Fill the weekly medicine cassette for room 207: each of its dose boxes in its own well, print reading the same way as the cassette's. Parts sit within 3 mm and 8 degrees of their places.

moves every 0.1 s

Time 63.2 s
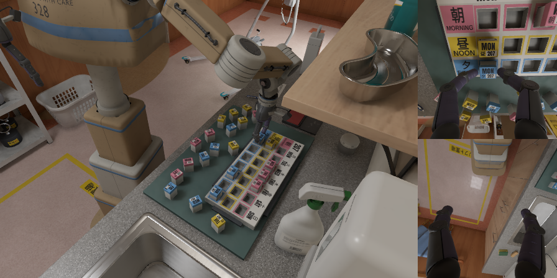C545 R378593398500600500593500464126t500426646i500574647e329516418 L549666420500600500443500418036t500527646i500474647e518575385

L498482503500499500500t500501500e506483497
L495488510500494500500t500501500e510482501
L490495518500487500500i500499500e513485507
L485498525499480501500
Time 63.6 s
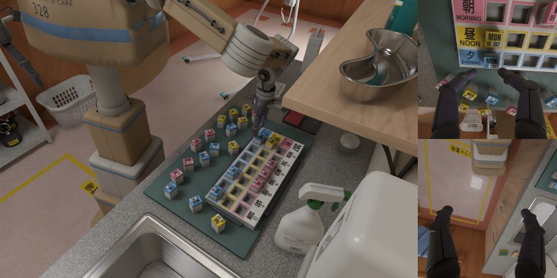C545 R378593397500600500593500464126t500426646i500574647e329516418 L547663425500600500454500411038t500528646i500473647e522568385

L482498532500476500500e518488517
L482498535500474499500e530468529
L476498542500467500500e540456550
L468499550500460501500e537466565
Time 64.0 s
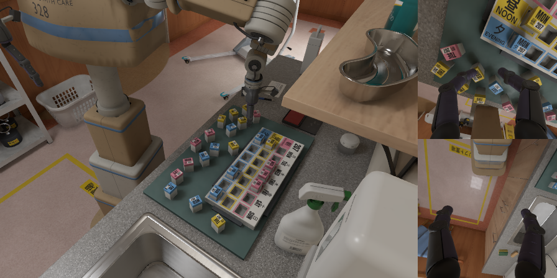C545 R378593397500600500593500464126t500426646i500574647e329516418 L538662440501600499496499400039t500528646i500472647e534556399

L468500551500461501500e524483564
L473501545500465501500e514496554
L481503530500477501500e506504534
L489504517501487501500e502505518
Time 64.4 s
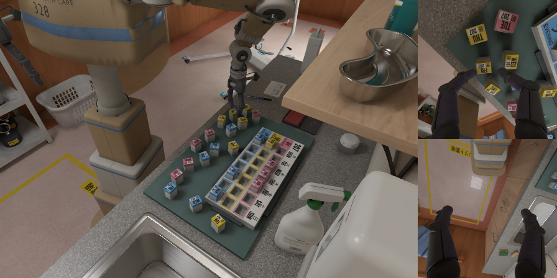C545 R378592398500600500593500464126t500426646i500574647e329516418 L528664456500600499538499407039t500528646i500472647e542553423

L496502507501495500500e501501506
Le500501499
L500498502500500500500
hold
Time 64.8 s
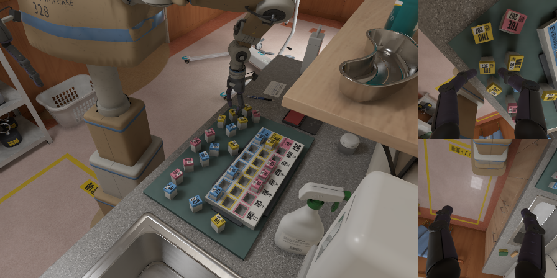C545 R378593397500600500593500464126t500426646i500574647e329516418 L528664457500600500541500409039t500528646i500472647e542553424

hold
L499499501
hold
L500503501t500495500i500505500
L500512501
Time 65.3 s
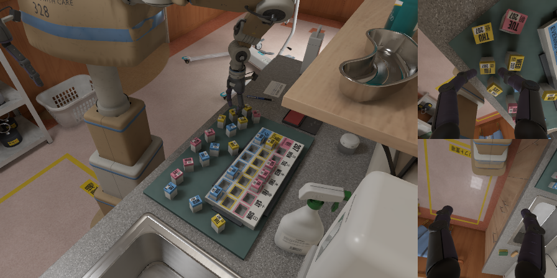C545 R378593397500600500593500464126t500426646i500574647e329516418 L528665457500600500540500409037t500527646i500473647e542554425

L500517501t500495500i500505500e500509507
L500513502t500495500i500505500e499510504
L500507502t500499500i500501500
Lt500497499i500505499
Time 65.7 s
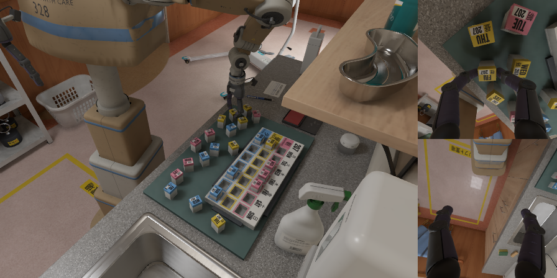C545 R378593398500600500593500464126t500426646i500574647e329516418 L528671457500600500540500409029t500523646i500477647e542557427

L499497501t500494498i500510497
L499490501t500491497i500513496
L500479500500499500500
L500465497500497500500t500490497i500513496
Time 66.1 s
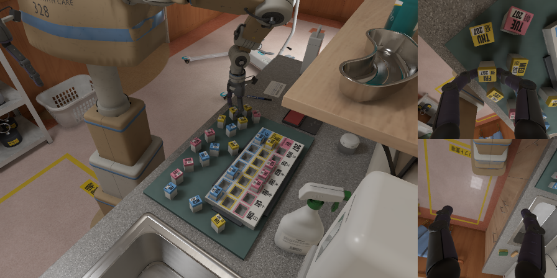C545 R378593398500600500593500464126t500426646i500574647e329516418 L528667457500600500541500409027t500522646i500478646e542555425

L500461489500491500500t500491497
L500471477500482500500
L500484463499472500500
L500493453499465500500
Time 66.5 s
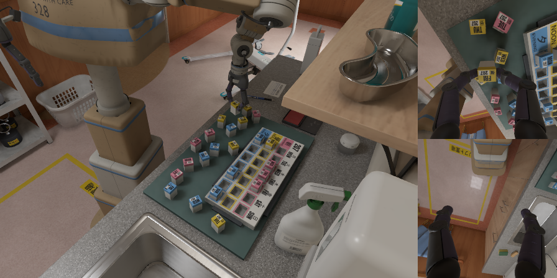C545 R378593398500600500593500464126t500426646i500574647e329516418 L528656448500600501561500421026t500522646i500478646e538551408

L501497448499461500500
L501499447500460500500
L501499448500460500500
L501499448499460500500
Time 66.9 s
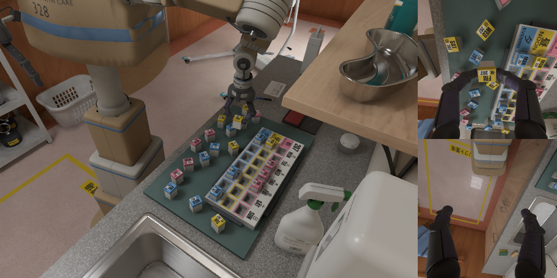C545 R378593397500600500593500464126t500426646i500574647e329516418 L529655426500600501594500465026t500522646i500478646e527548386

L501499447499459500500
L501499447500459500500
L501499447500459500500
L501498447500459499500
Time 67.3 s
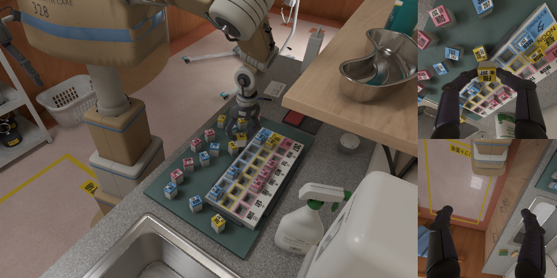C545 R378593397500600500593500464126t500426646i500574647e329516418 L529655403500600500598500522026t500522646i500478646e514541374

L501498448500460499500
L501498448500460500500
L501499455500464500500
L501499464500471500500
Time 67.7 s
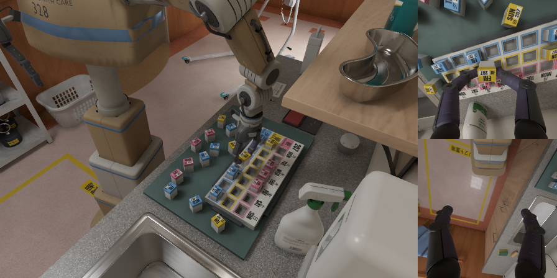C545 R378593397500600500593500464126t500426646i500574647e329516418 L530655382500600501572500569026t500522646i500478646e507536370

L501502476499480500500
L500510489499490500500
L500516498
L499516501
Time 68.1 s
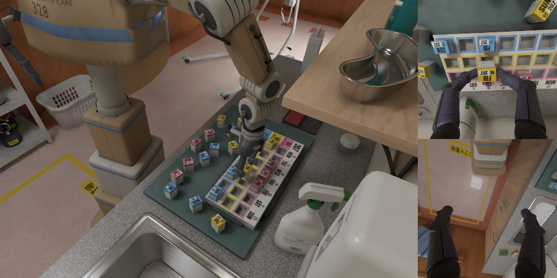C545 R378593398500600500593500464126t500426646i500574647e329516418 L530660374500600500558500582026t500522646i500478646e507538370

L499510502
L499504502
hold
hold
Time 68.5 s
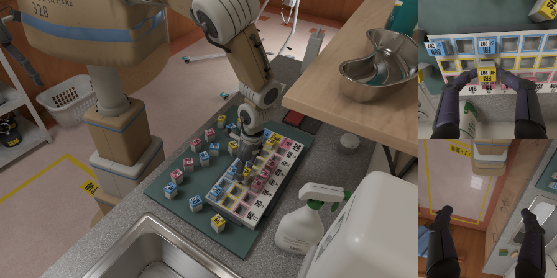C545 R378593397500600500593500464126t500426646i500574647e329516418 L530663374500600500558500582026t500522646i500478646e508541370

hold
L500502502e496506497
L501506502e495511496
L501507501e495513496
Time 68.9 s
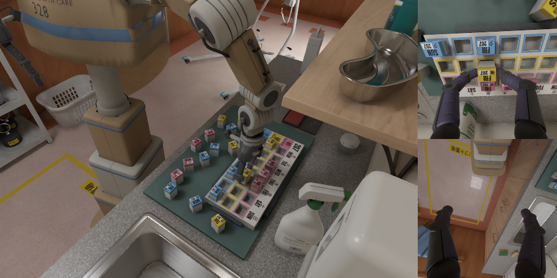C545 R378593397500600500593500464126t500426646i500574647e329516418 L530665375500600500558500582026t500522646i500478646e507544370

L500507501e497512497
L499510502e496516498
L499512502e493517497
L499508501e495512498
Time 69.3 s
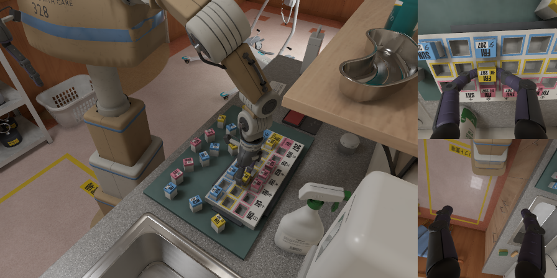C545 R378593398500600500593500464126t500426646i500574647e329516418 L530670374500600500558500581026t500522646i500478646e505550368

Le498507499
hold
hold
Lt500494498i500510497
L499498501t500498499i500504499e496504498
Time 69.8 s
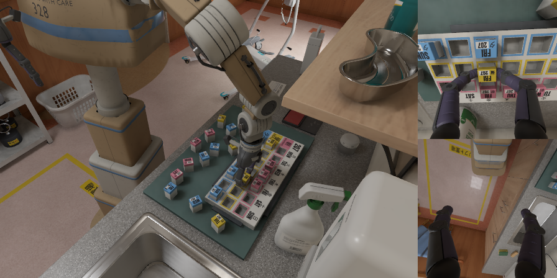C545 R378593398500600500593500464126t500426646i500574647e329516418 L530670374500600500558500581027t500522646i500478646e504551368

Lt500501500i500499500e493503497
L499496501t500503500i500497500
L498491501t500505500i500495500e492500496
L499485501t500504500e485499493
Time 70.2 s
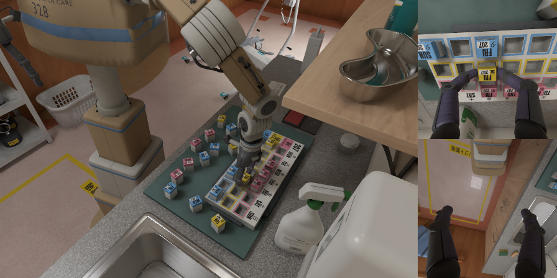C545 R378593397500600500593500464126t500426646i500574647e329515418 L530669374500600500558500582033t500525646i500475647e502551367

L499482501e485498493
L497482502500501500500t500501500e486496494
L488488506500505500500i500499500e485498494
L477494510500510500500
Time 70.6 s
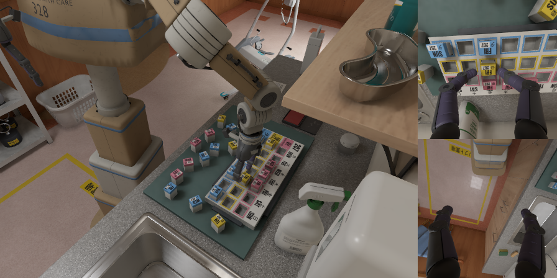C545 R378592397500600500593500464126t500426646i500574647e329515418 L528663375500600500560500580038t500528646i500473647e495550364

L462498515500517500500
L449499519500523500500e456508489
L442499523500526500500e438522491
L439498524500528500500e425532498
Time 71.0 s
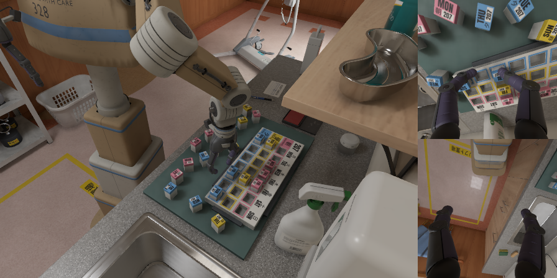C545 R378593398500600500593500464126t500426646i500574647e329516418 L509663382501600500581500558039t500528646i500472647e477554360

L442498523500527500500e423532507
L446499522500525501500e427531516
L458500517500519501500e442523519
L473502512500512501500e460517517
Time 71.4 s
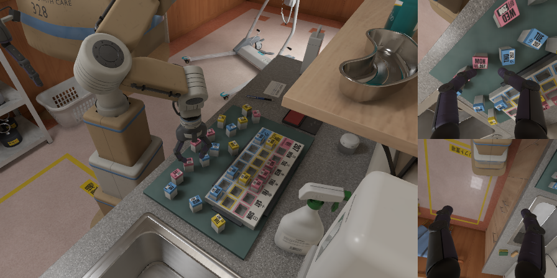C545 R378593398500600500593500464126t500426646i500574647e330515418 L488663390501600500596499527039t500528646i500472647e448567366

L486503507500507501500
L495504503
hold
hold
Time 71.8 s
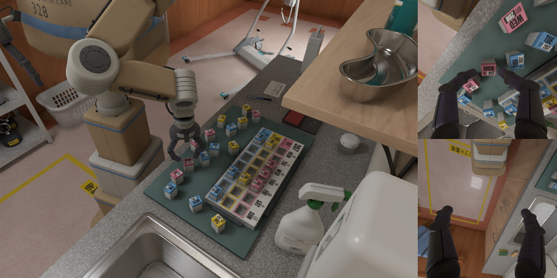C545 R378593397500600500593500464126t500426646i500574647e330515418 L484664392500600500598500521039t500528646i500472647e442570369

hold
hold
L501505501t500495500i500505500
L503512500500501500500
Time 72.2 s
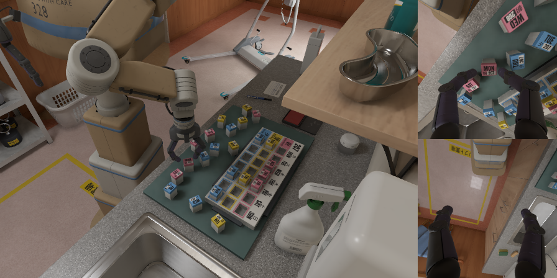C545 R378593398500600500593500464126t500426646i500574647e330515418 L484665392500600500598500521037t500527646i500473647e443570369

L502515500i500505500
L501513501t500496500i500505500
L499507501t500498500i500501500
L499501501t500497499i500505498
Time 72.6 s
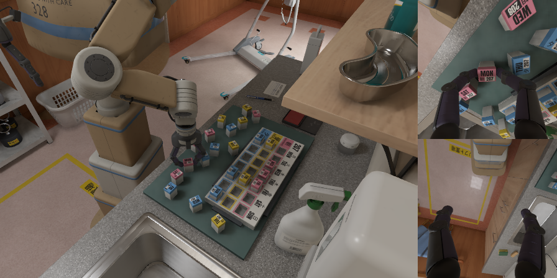C545 R378593397500600500593500464126t500426646i500574647e330515418 L485671391500600500598500520029t500523646i500477647e442575371

L499492501t500495498i500510497
L500484502t500492497i500513496
L501470502500501500500
L503460502500503500500t500492497i500513496
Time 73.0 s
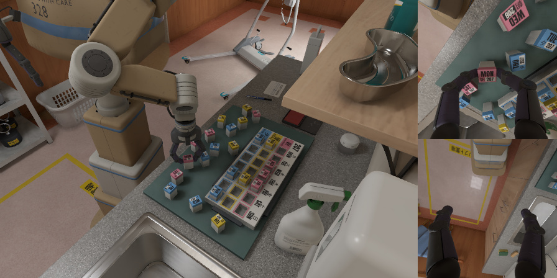C545 R378593397500600500593500464126t500426646i500574647e330515418 L485665391500600500598500520027t500522645i500478646e443570369

L513466504500512500500t500492498
L525479507500522500500
L541490510500533500500e559491485
L551496512500542500500e571493490
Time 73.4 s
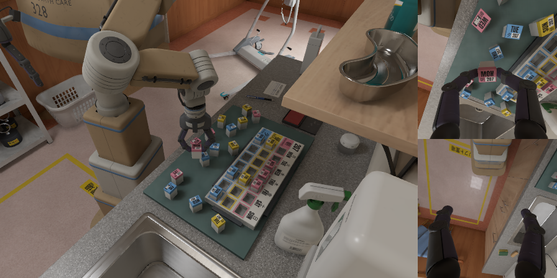C545 R378593398500600500593500464126t500426646i500574647e330516418 L495655393501600500600499491027t500522646i500478646e459563362

L557499513500548501500e574492496
L560499513500550500500e567497505
L560498513500550500500e562494511
L561497512500550499500e556496516
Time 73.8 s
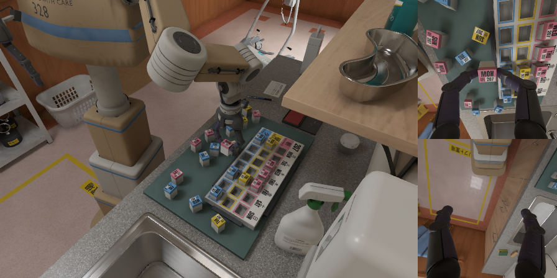C545 R378593397500600500593500464126t500426646i500574647e329515418 L520655397499600500570501429027t500522646i500479646e489561363

L564497509500550499500e553495520
L567499508500551499500e550498524
L568505507499550499500e546507529
L567510508499550500500
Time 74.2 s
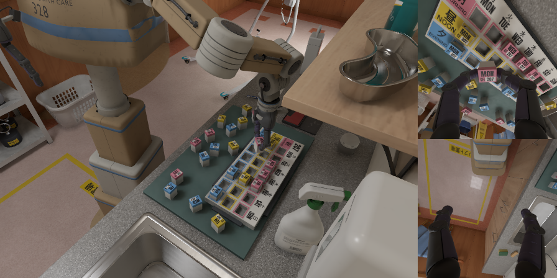C545 R378593397500600500593500464126t500426646i500574647e329516418 L548656400499600500506500400027t500522646i500479646e511561374

L554509513499546499500
L541507518499543499500
L523503517499532499500
L510499512499520499500
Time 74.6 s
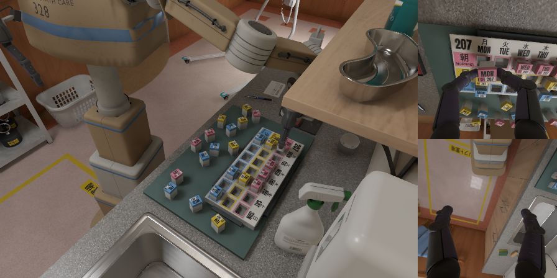C545 R378593398500600500593500464126t500426646i500574647e329516418 L566660406499600500450500414027t500522646i500479646e523566386

L503498506
L500499503500503499500
hold
hold
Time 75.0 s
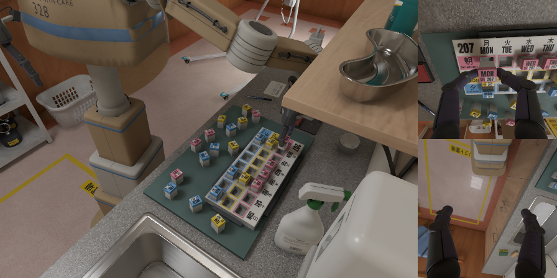C545 R378593397500600500593500464126t500426646i500574647e329516418 L567660407500600500442500418027t500522646i500479646e524567387

hold
hold
hold
L499499501
L499503501
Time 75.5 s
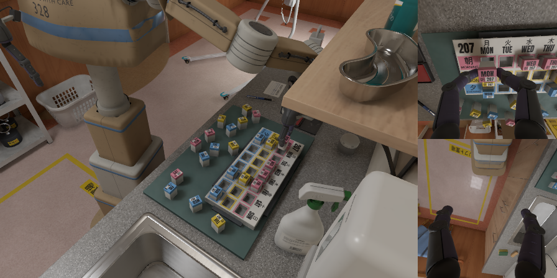C545 R378593398500600500593500464126t500426646i500574647e329516418 L567660407500600500442500418027t500522646i500479646e524567387

L500507501
hold
L499500502
hold
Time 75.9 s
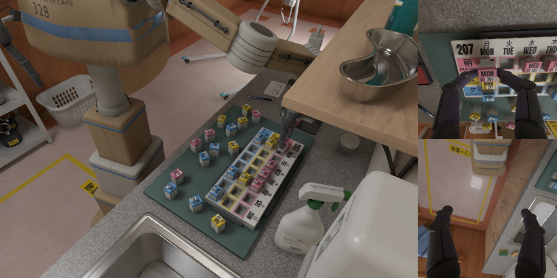C545 R378593398500600500593500464126t500426646i500574647e329516418 L567663407500600500442500418027t500522646i500479646e524568388

hold
L498503501500499500500
L498508501
L499509502
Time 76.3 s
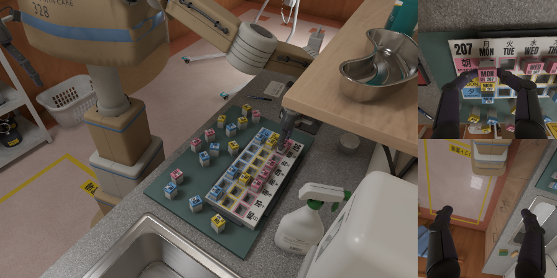C545 R378593397500600500593500464126t500426646i500574647e329516418 L567665407500600500443500418027t500522646i500479646e524568389

L500508502
L500509501e502509506
L499511501e499513506
L498508501e499511504
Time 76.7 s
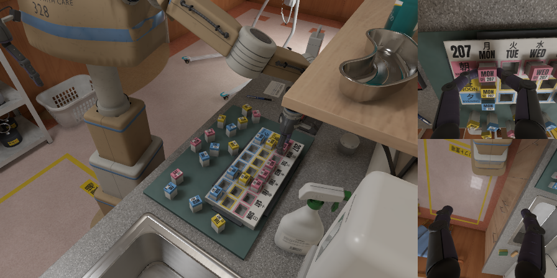C545 R378593398500600500593500464126t500426646i500574647e329516418 L567670407500600500443500418027t500522646i500479646e524572391

Le500505502
hold
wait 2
Le499506502
Le497510502
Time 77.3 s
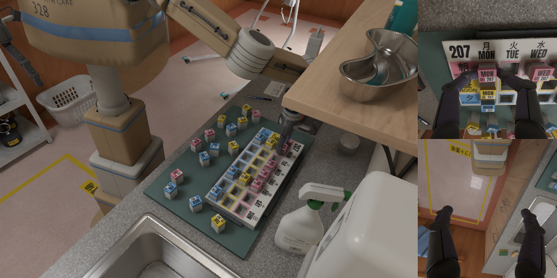C545 R378593398500600500593500464126t500426646i500574647e329516418 L567670407500600500443500418027t500522646i500478646e524573391

L499499502t500495498i500507498e495513502
Lt500499500i500501500e495514502
L499498502t500502500i500498500
L500497502t500504500i500496500
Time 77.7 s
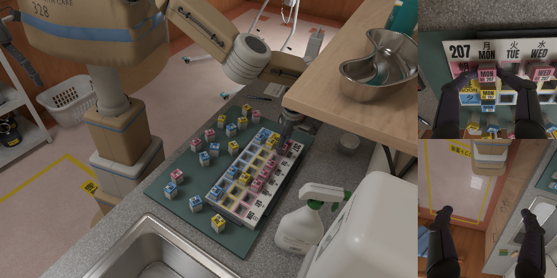C545 R378593397500600500593500464126t500426646i500574647e329516418 L567670407500600500443500418029t500523646i500477646e523576391

L500495502
L500489502i500498500
L499483502t500501500i500499500
L498481502499499500500i500499500
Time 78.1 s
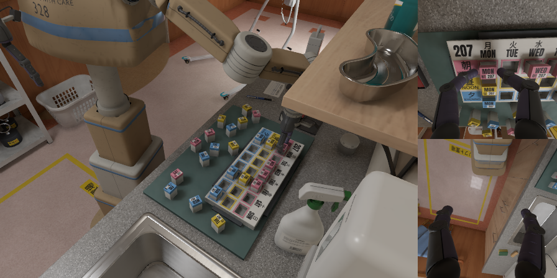C545 R378593398500600500593500464126t500426646i500574647e329516418 L567667408500600500443500418035t500526646i500474646e523575390

L496483505499497501500
L490490512499492501500t500501500e502492498
L482495523498485501500e505489499
L471498536497476501500e510483503
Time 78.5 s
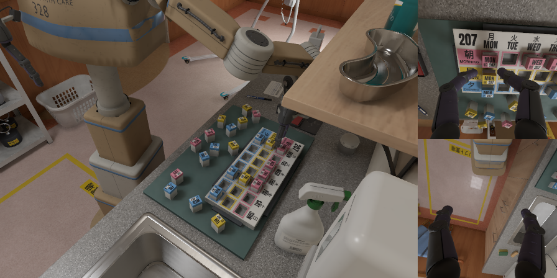C545 R378593397500600500593500464126t500426646i500574647e329516418 L563663412500600498453498412037t500527646i500474646e523571389

L465499542496471502500e514484510
L469498538496474501500e522470518
L473498533497477501500e529459529
L472499532497478502500e528464537
